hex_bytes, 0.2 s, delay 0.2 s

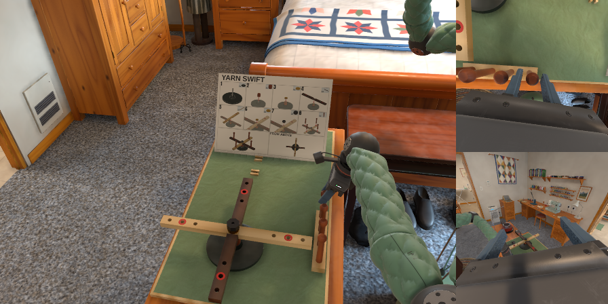R 393 297 1142, -78 7 -62, -61 -28 74, 110. L 236 837 822, -34 93 14, 37 -1 93, 37. Camera 964, -4 62 78, 100 6 0

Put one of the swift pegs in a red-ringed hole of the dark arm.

8008007FF80080080000080A804800800800800E85
